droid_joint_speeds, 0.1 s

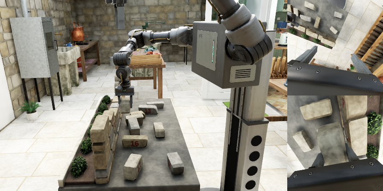R joints 89 38 -113 101 -66 -4 -106, 500 -286 185, 0 2 -100, 98 -20 -1, 56. L joints 146 -5 -144 61 -84 74 130, 545 140 671, 0 0 -100, 0 100 0, 110. Torso joints 813. Base. Camera 629 1060 702, -17 -93 -32, -98 19 -3

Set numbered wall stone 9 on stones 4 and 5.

[0.09, -0.37, -0.05, -0.87, -0.01, 0.41, -0.43, 0.60, 0.02, 0.02, 0.02, 0.02, -0.01, -0.01, 0.00, 0.00, -0.004, 0.000, 0.000, 0.00]
